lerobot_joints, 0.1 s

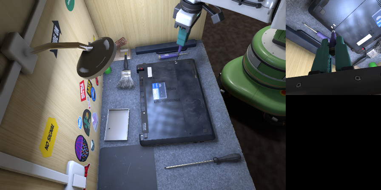R joints -11 94 96 109 -87 -78 -18, 648 -308 900, 7 -11 -99, 98 17 5, 13. Torso joints 345. Camera 1089 -46 1353, -34 -42 -84, -65 75 -11
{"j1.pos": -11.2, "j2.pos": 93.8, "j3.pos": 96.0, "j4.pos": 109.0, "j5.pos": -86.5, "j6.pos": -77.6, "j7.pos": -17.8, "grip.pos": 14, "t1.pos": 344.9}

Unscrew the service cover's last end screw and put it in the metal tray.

{"j1.pos": -11.0, "j2.pos": 93.8, "j3.pos": 95.3, "j4.pos": 108.6, "j5.pos": -87.5, "j6.pos": -78.6, "j7.pos": -48.1, "grip.pos": 4, "t1.pos": 338.6}
